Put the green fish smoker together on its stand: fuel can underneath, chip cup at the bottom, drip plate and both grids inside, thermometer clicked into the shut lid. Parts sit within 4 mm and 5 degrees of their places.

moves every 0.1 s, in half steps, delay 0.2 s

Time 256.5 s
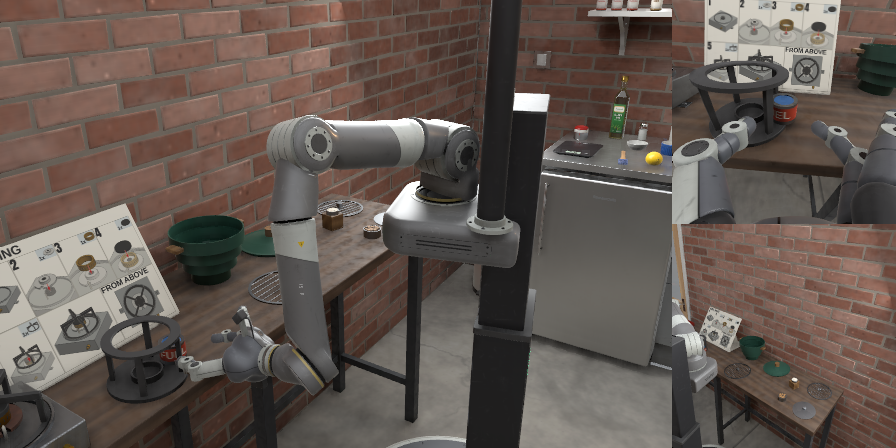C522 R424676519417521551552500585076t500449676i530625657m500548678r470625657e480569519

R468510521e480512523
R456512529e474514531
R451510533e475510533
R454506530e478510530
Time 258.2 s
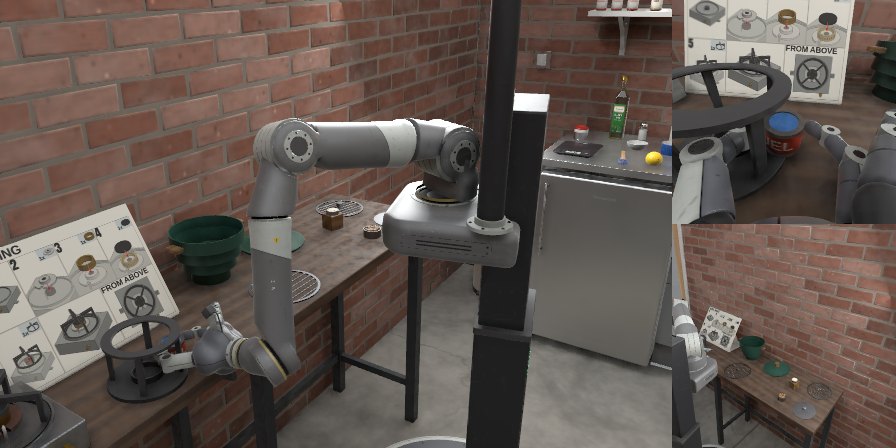C522 R407679529417521551552500585055t500459676i530625657m500538678r470625657e472573530

R500492500t500505500i500501499m500496500r500501499
R500480500t500508499i500500501m500489498r500500501
R497476497500494500500t500519495i500496504m500470490r500496504
R496480493500484500500t500528491i500493506m500457482r500493506
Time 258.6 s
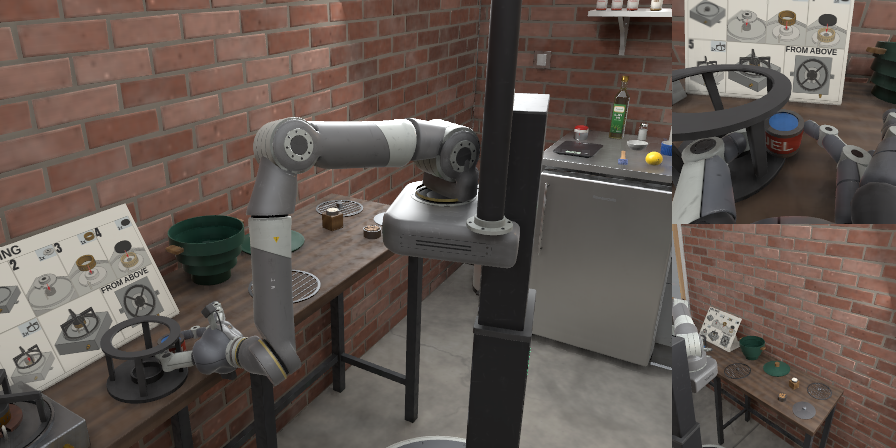C522 R407677529417521551552500585052t500461676i530625656m500536678r470625656e472571530

R491488490500476500500t500525492i500490508m500462485r500490508
R487496485500470500500t500524493i500491506m500464487r500492506e492488521
R485498484500468500500t500522494i500494504m500467489r500494504e490492522
R488500484500468500500t500520495i500498502m500469490r500497502e492490521
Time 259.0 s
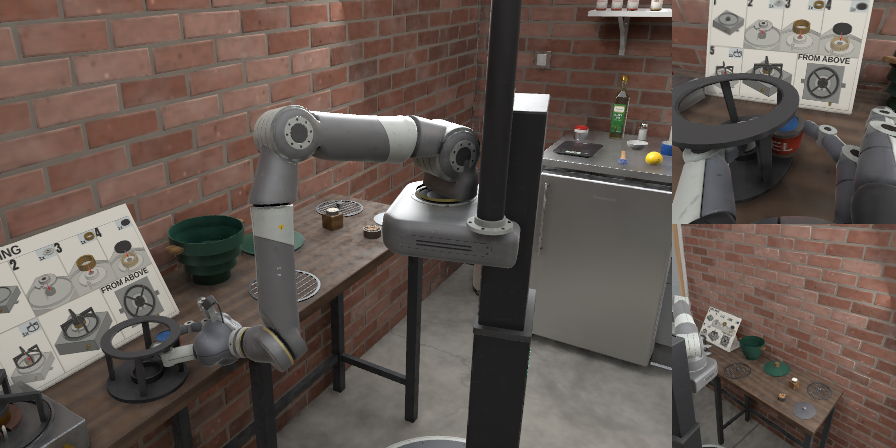C522 R405674526409521536537500593048t500462675i530611668m500534677r470611668e472566533

R488500484500466500500t500519495m500470491
R485500484499466501500i500503498m500471491
R484498485499466501500t500518496i500501499m500472492
R487498485500466500500t500517496i500498501r500503498
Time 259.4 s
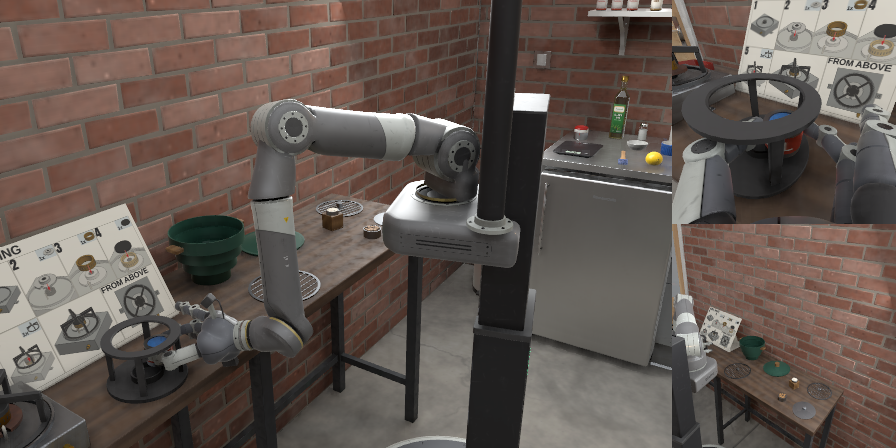C522 R401674522403521513513500599049t500462675i530608670m500534678r470605672e470564537

R487498485500468500500m500473492
R487500488500472500500i500496502
R489500491500478500500t500516496i500496502m500474492
R495500494500484500500i500496502m500475492
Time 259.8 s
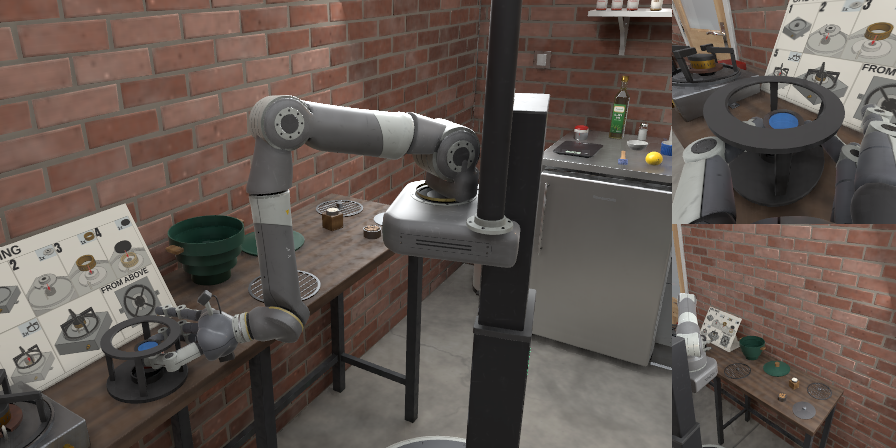C522 R399674519402520492492500600049t500462675i530606671m500534678r470605672e469563541

R497498497500490500500i500496502
Ri500496502
hold
Ri500496502
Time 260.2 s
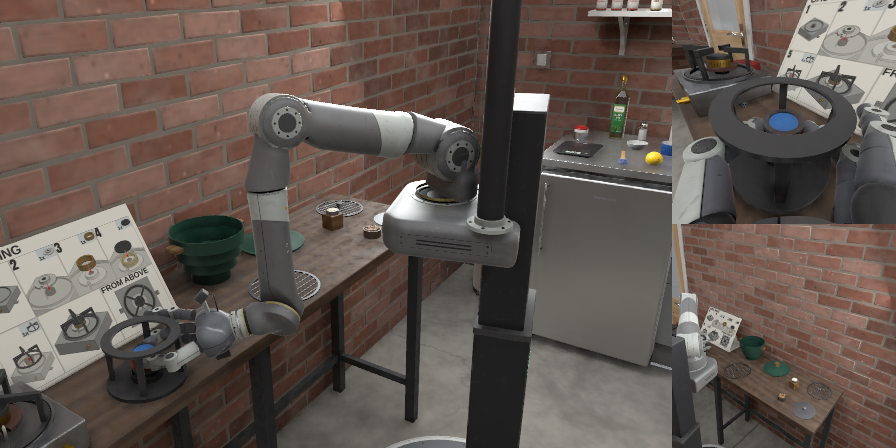C522 R397674517404520482482500598049t500462675i530601674m500534678r470605672e468563543

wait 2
R501506499
R501512499
R500514500
R500514500
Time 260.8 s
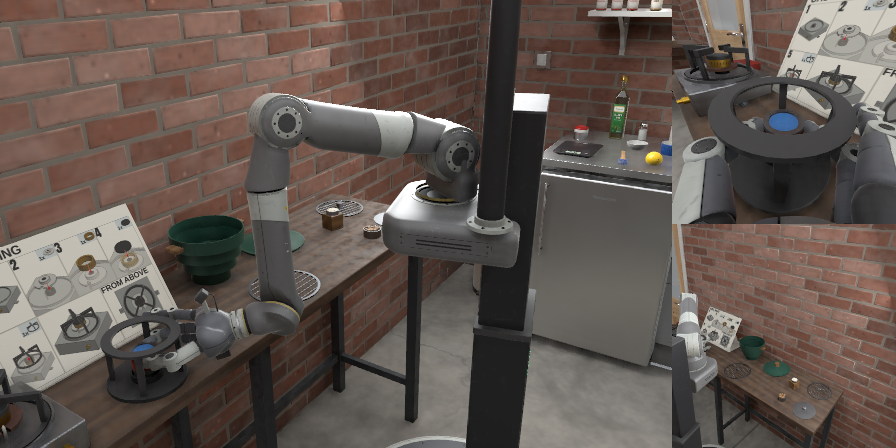C522 R397675517404520482482500598049t500462675i530597676m500534678r470605672e468563543

R500514500
R500512500
hold
hold
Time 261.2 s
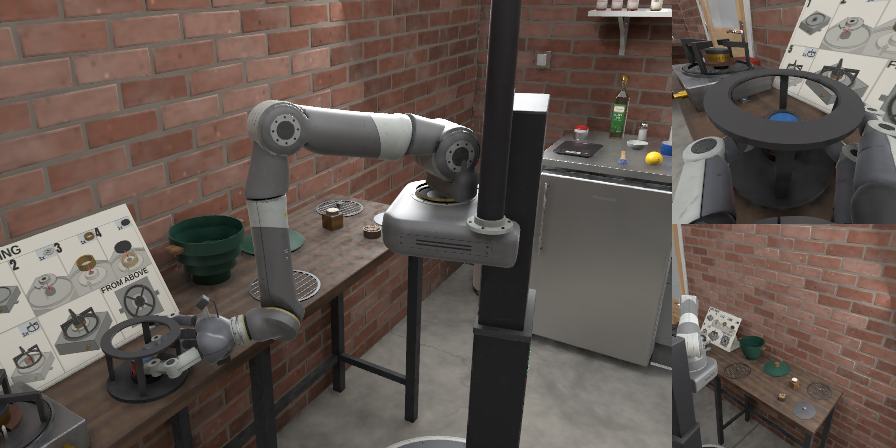C522 R397679517404520482482500598049t500462675i530597676m500534678r470606672e467567543

Rt500512498i500499500m500481495r500502499
Rt500504500m500493499r500501500
Rt500499500i500501500m500501500
Rt500498500i500501500m500502500
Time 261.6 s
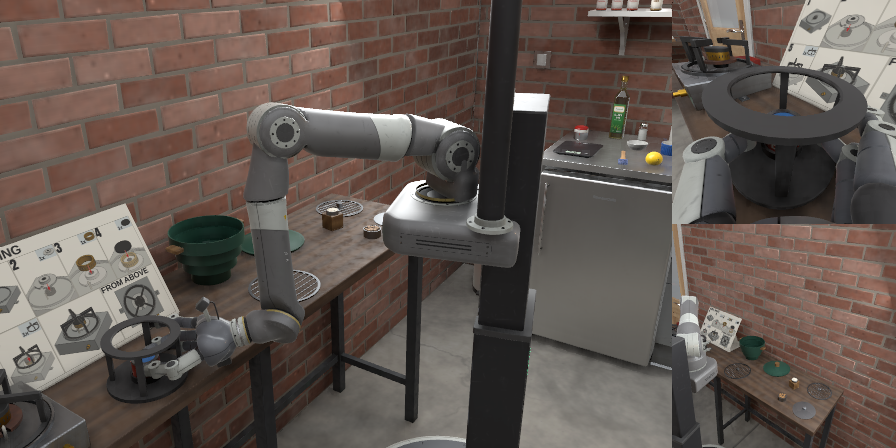C522 R397679517404520482482500598050t500461676i530596676m500535678r470607671e467567543

Rt500497500m500503500
Rt500496500m500504500
hold
Rt500498500i500506497m500503500r500505497
Ri500515491m500502500r500508495
Ri500520487r500514489
R503500500t500499500i500518487r500510493
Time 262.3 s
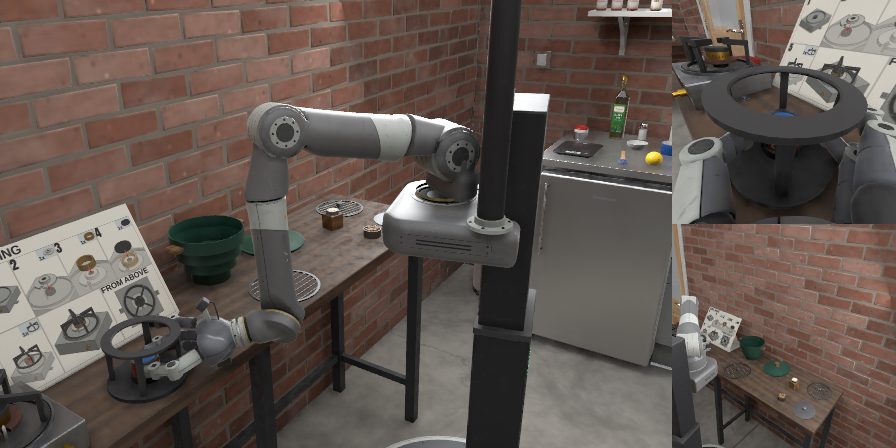C522 R397679517404520482482500598059t500457676i530598675m500540678r470606672e467567543

R517500504i500514490m500501500
R532500506i500509493r500505496
R545498506r500507494
R552498507i500502498r500507494
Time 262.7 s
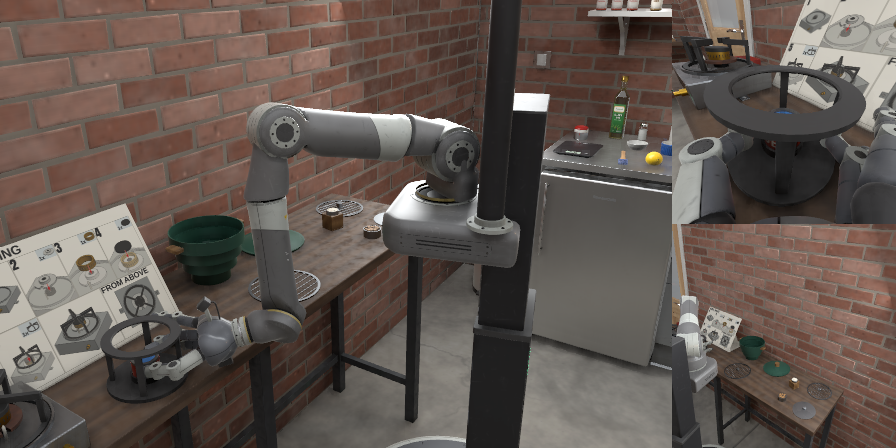C522 R400679518404521482482500598061t500457676i530621660m500541678r470617664e467567543

R557498511
R562494512500500500500r500503497e502496496
R571480517502502493500i500504497
R575464524501504486500
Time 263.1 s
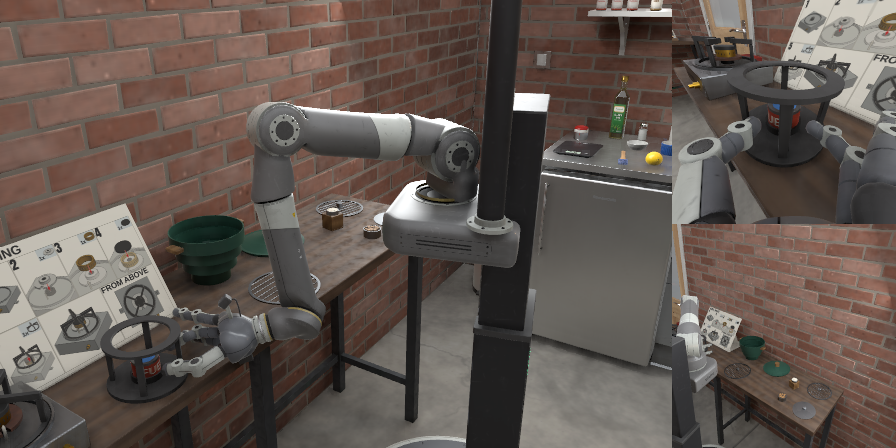C522 R410679519404521482482500598061t500457676i530622659m500541678r470624658e466567544

R545454530503506479500i500504496e518412538
R511452530505508472500i500501499e531384547
R497450532505508466500
R495450531504506465500
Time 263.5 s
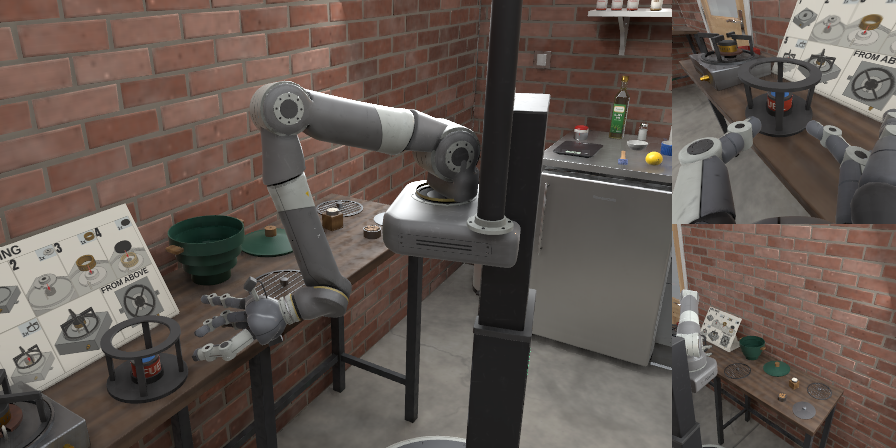C522 R424671525407534486485500599061t500457676i530625657m500541678r470624657e471548550

R495452534505502466500
R492454536505500466500
R489458539504498465500
R490460541504496465500
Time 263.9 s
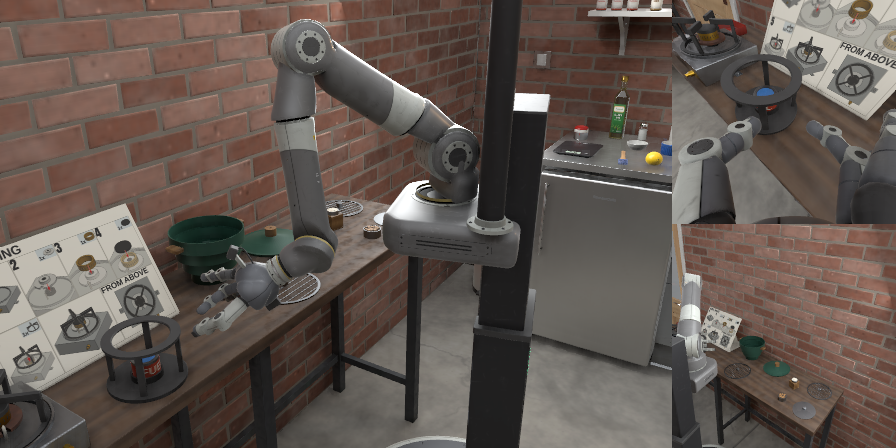C522 R423661533418556491489500599061t500457676i530625657m500541678r470625657e485523561

R490460543505494466500
R487464546505490466500
R487466549506486465500
R485468553506484465500
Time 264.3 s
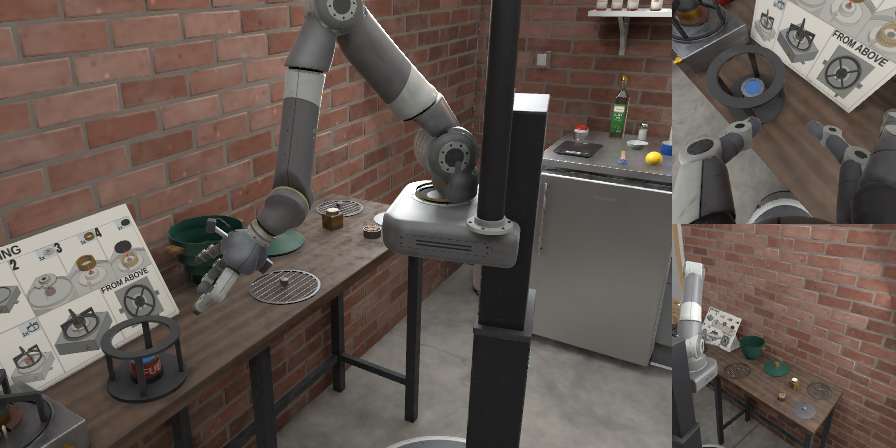C522 R422654541432573491486500599062t500457676i530625657m500541678r470625657e497511568

R484468554508484466500
R484470557508482466500
R482470558509480465500
R482472564513478464500
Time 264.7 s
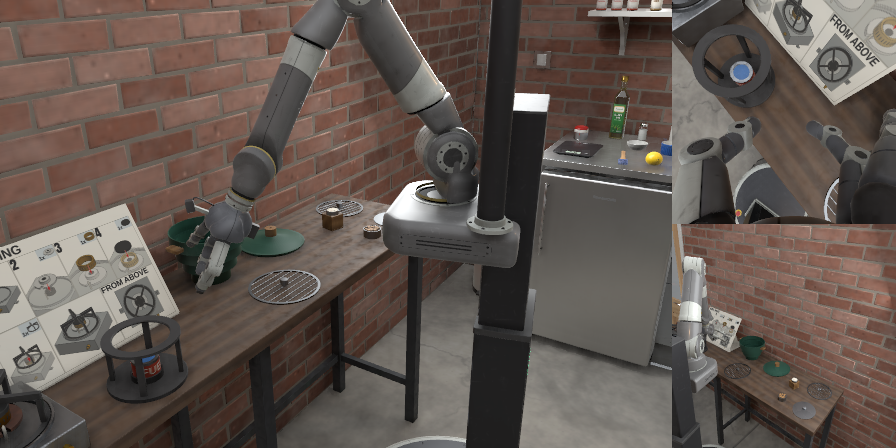C522 R420647552454588489475500597062t500457676i530625657m500541678r470625657e506505572

R480472565515478463500
R482472564516478464500
R484474560516480467500
R486480544514486477500
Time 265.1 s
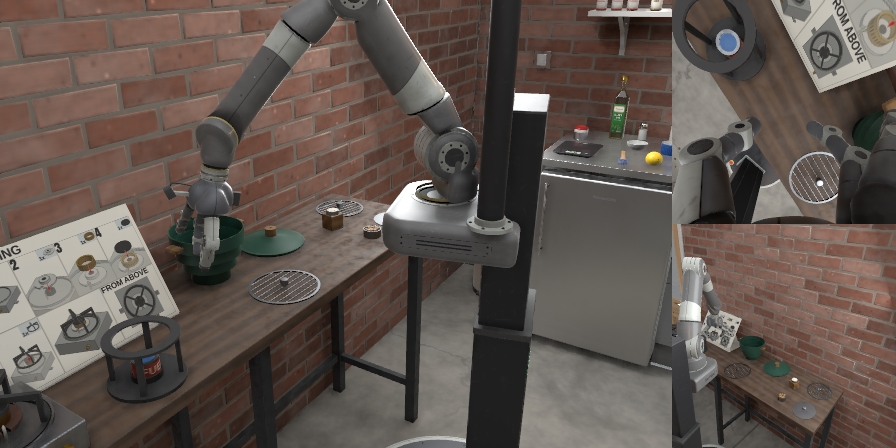C522 R417640567484598492458500591062t500457676i530625657m500541678r470625657e502507572

R490488528509492486500
R497496511505496493500
R498500504503498497500
hold
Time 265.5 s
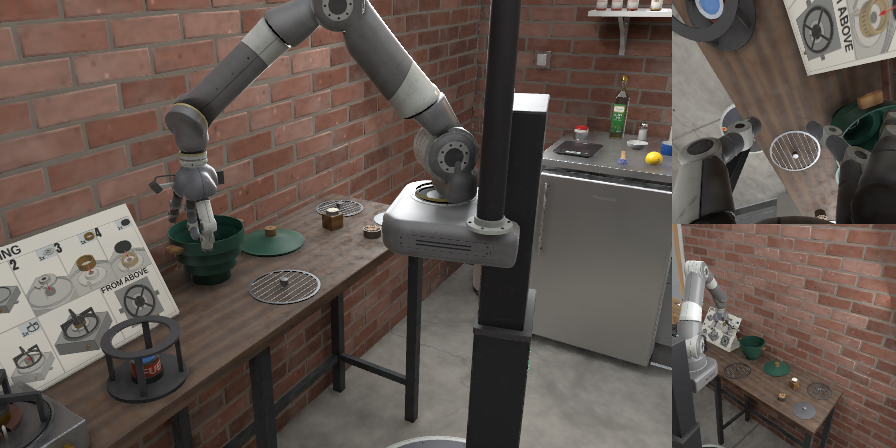C522 R415636575499600499449500586062t500457676i530625657m500541678r470625657e497511572

hold
hold
hold
Rt500497501i500498501m500503501r500499501
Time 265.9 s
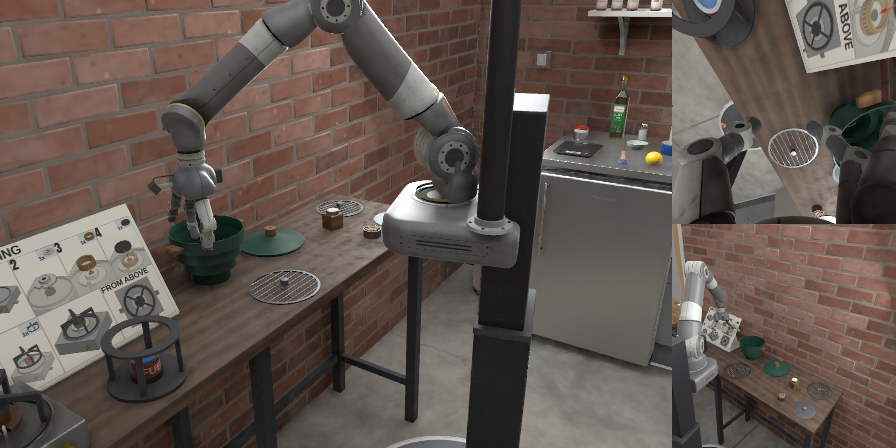C522 R415636576500600500449500586062t500457676i530625657m500541678r470625657e497511571

Rt500485504i500491507m500514503r500491507
Rt500468504i500479515m500526503r500479515
Rt500457500i500472518m500540500r500470519
Ri500474515m500537497r500474515
hold
Rt500488496
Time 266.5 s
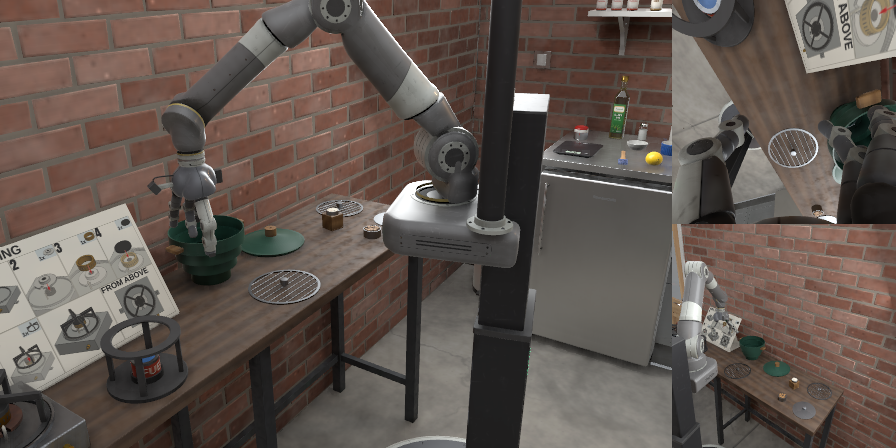C522 R415636576500600500449500586126t500424680i530602673m500573681r470602673e496511571

Rt500492497
Rt500495498
R500500503504502502500t500506499i500491500m500492500r500491500
R498500510510506505500t500512500i500487500m500488500r500487500
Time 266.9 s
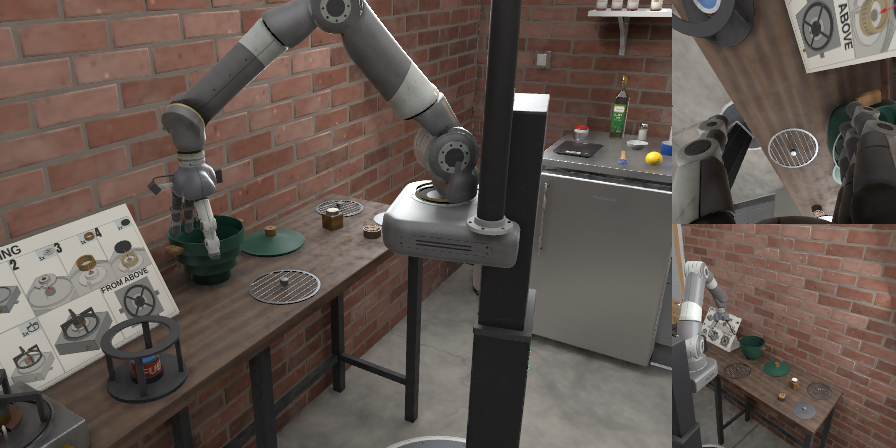C522 R415636576500600500449500586152t500410677i530591678m500590678r470591678e496511571

R495502518521510511500t500512500m500489500
R494504527530516516500t500510499i500489499m500490499r500489499
R494504532539520519500t500508500i500489500m500489500r500489500
R491506535543522518500t500507500i500488500m500489500r500488500
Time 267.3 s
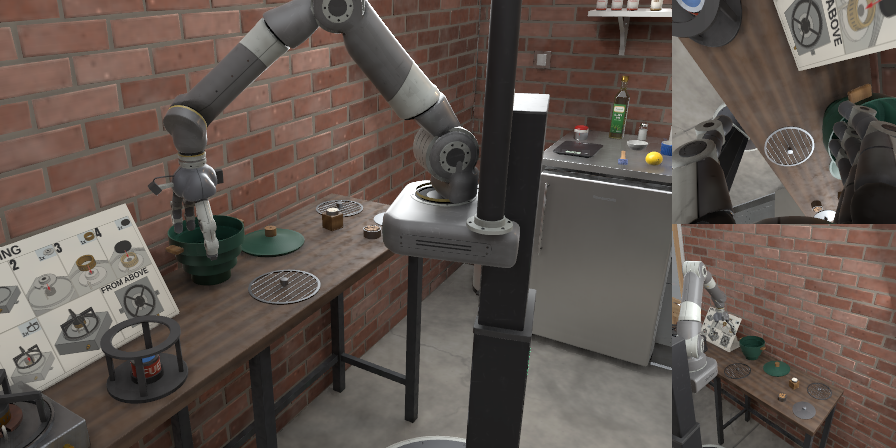C522 R414636578496600509453491588138t500418676i530579678m500579678r470579678e498511568

R490508533544522517500t500506500i500488500m500488500r500488500
R488508535546522515500t500507500i500488500m500488500r500488500e487540410
R488508535546520513500t500507500i500488500m500489500r500488500
R487512536547520511500t500508500i500488500m500488500r500488500
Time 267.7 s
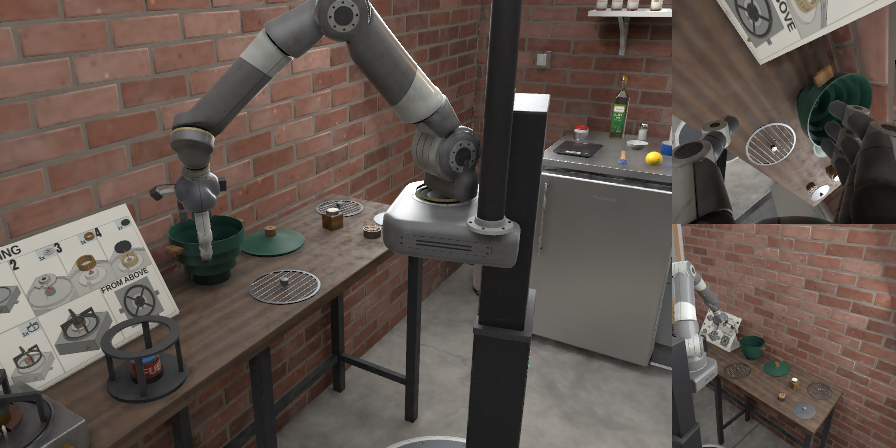C522 R412638588487590542473456585114t500427676i530564678m500565678r470564678e498516548

R488516535546520510500t500509500i500488500m500488500r500488500
R488518529542518508500t500510500i500488500m500488500r500488500
R492520521531514505500t500511500i500495500m500495500r500495500
R497524511517506501500t500511500i500495500m500495500r500495500
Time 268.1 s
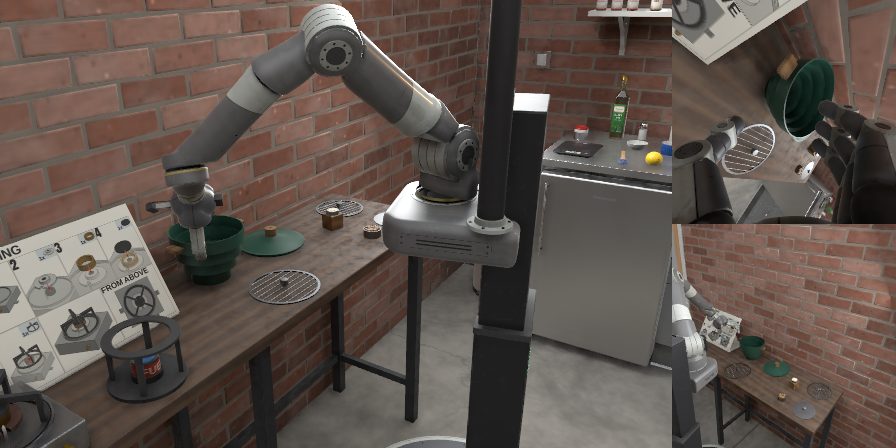C522 R409640596490570571490429569092t500435676i530550678m500551678r470550678e491533529

R500520506t500511500m500497500
Rt500510500
Rt500502500i500498500m500498500r500498500
Rt500512498i500493499m500492499r500493499
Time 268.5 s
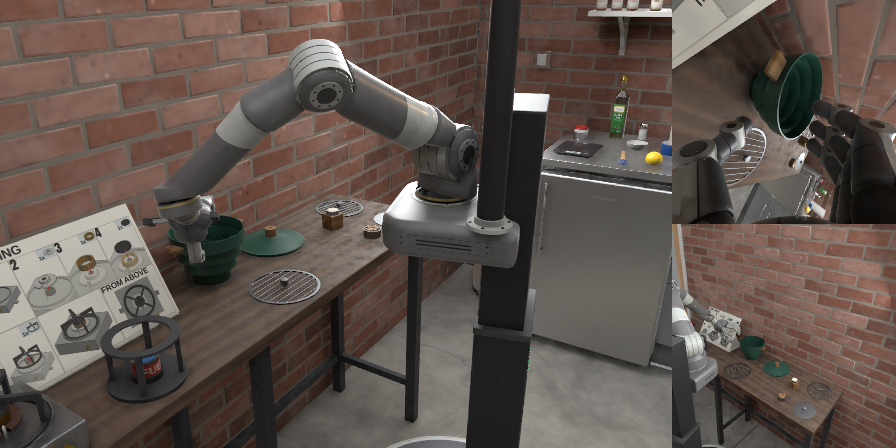C522 R409644598492562578493421561074t500447676i530544678m500545678r470544678e489540526

Rt500501500i500499500m500499500r500499500
Rt500512498i500495499m500495499r500495499
Rt500500501i500503500m500503500r500503500
R500506506m500503500
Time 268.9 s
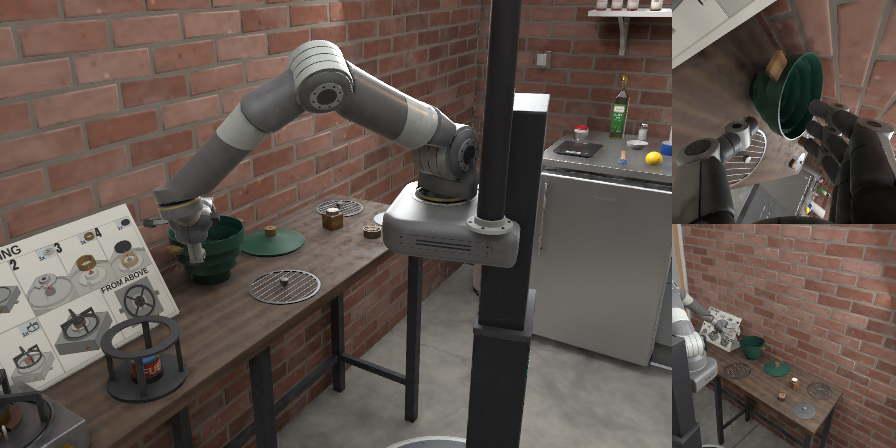C522 R409644598492562578493421561063t500454676i530540678m500540678r470540678e489540525

R498518513t500497501i500504501
R496538522
R495558534
R493568541
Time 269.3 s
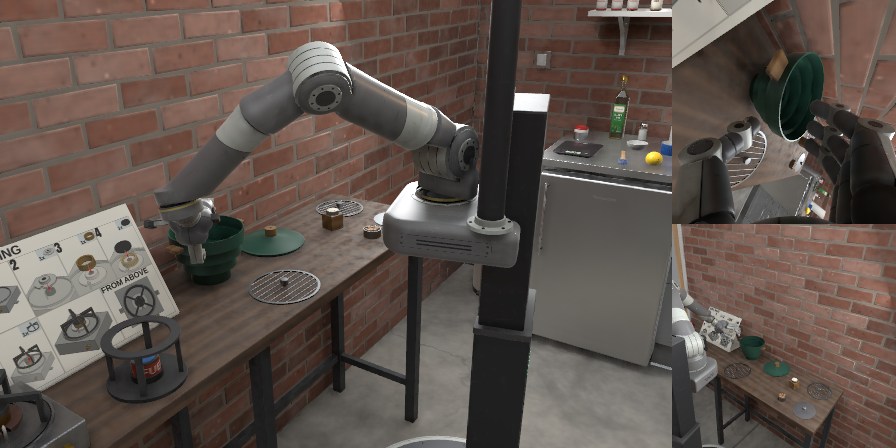C522 R408646599492562578493421561064t500455676i530542678m500543678r470542678e488541526

R495566542
R496558535
R500548530
R499538523
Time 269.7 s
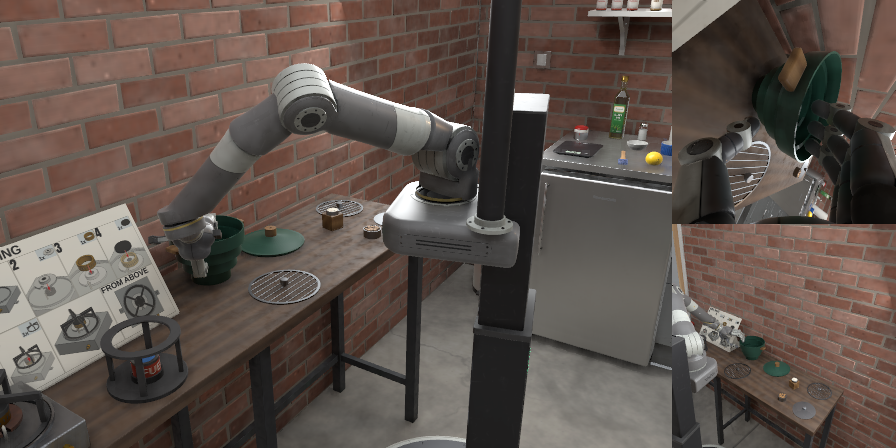C522 R407662609493561579493421561065t500455676i530544678m500543678r470543678e479553528

R498526515
R499514508
hold
hold
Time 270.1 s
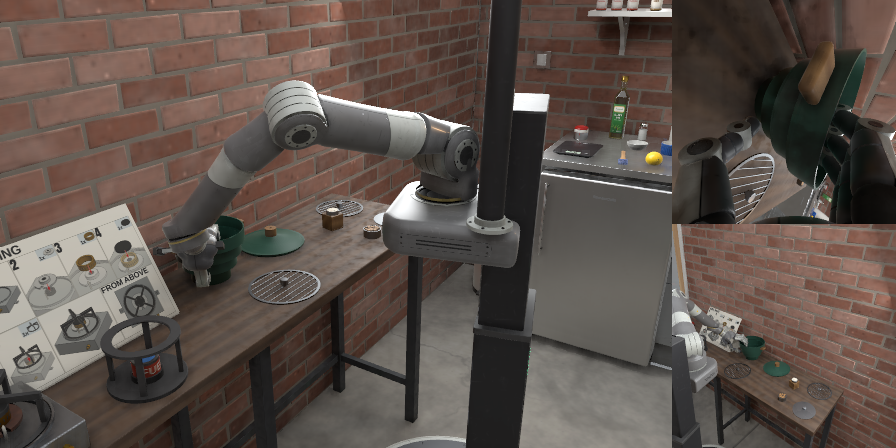C522 R406669613492561578493421561065t500455676i530544678m500543678r470543678e476558529

hold
Rt500509500i500491500m500492501r500492501
Rt500512500i500488500m500488501r500489501
Rt500513499i500488499m500488500r500488500
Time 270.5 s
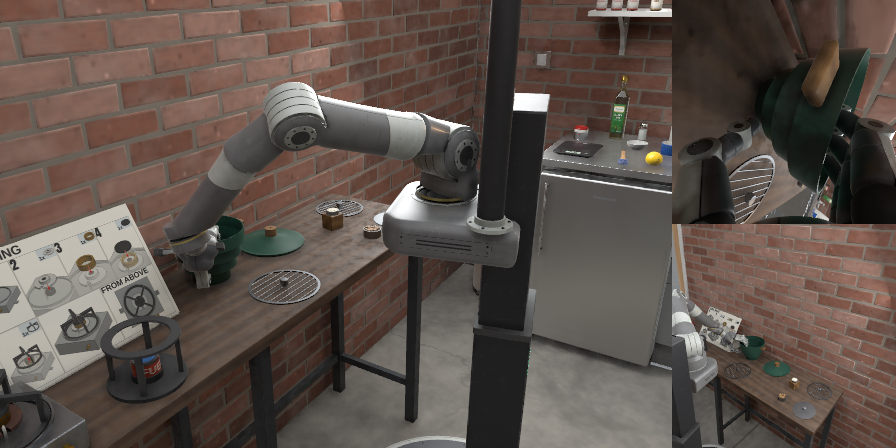C522 R406669613492562578493421561064t500455676i530543678m500542678r470542678e476558529

Rt500513500i500487500m500487500r500488500
Rt500513500i500488500m500487500r500487500
Rt500512500i500488500m500487500r500488500
Rt500513500i500487500m500487500r500487500
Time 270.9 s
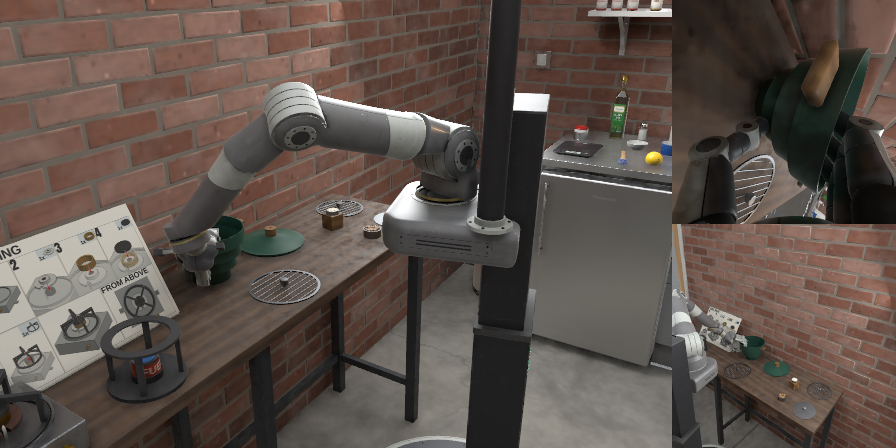C522 R406669613492562578493421561033t500470676i530527678m500527679r470527678e476558529

Rt500503499i500499499m500498499r500499499
Rt500503498i500501499m500500499r500501499
Rt500507498i500497499m500497499r500497499
Rt500508498
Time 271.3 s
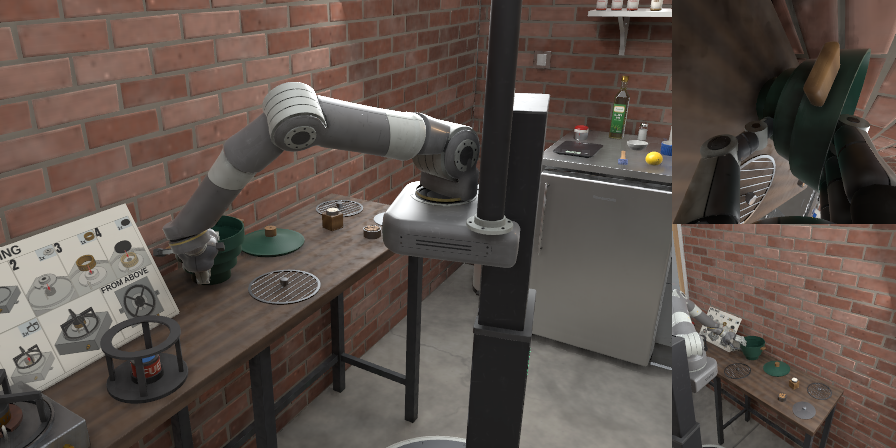C522 R406669613492562578493421561017t500478676i530519678m500518678r470519678e476558529

hold
Rt500507498m500497499
Rt500508497m500498499r500498499
Ri500498499m500498499
R500496500t500509497r500498499
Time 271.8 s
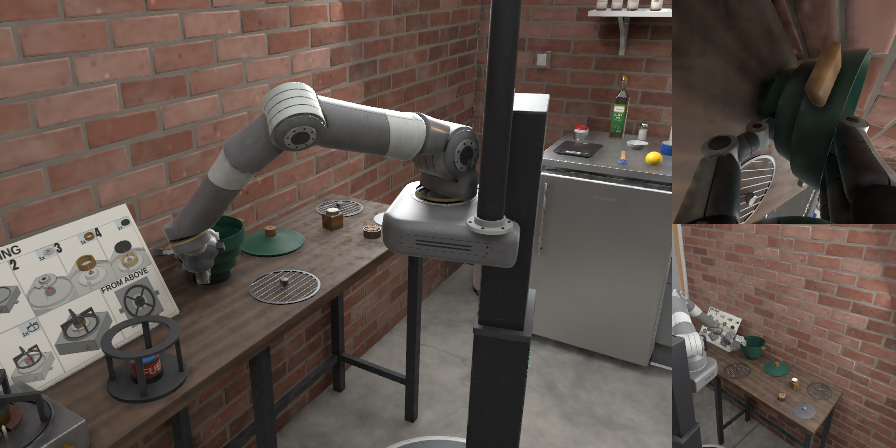C522 R406670613492562578493421561010t500480676i530516677m500514677r470515677e476558529

Rm500498500r500498500
R500494500t500510497i500498500
R500484500t500511496r500498500
R500470500m500498499r500497499
R501464499t500513495i500498499
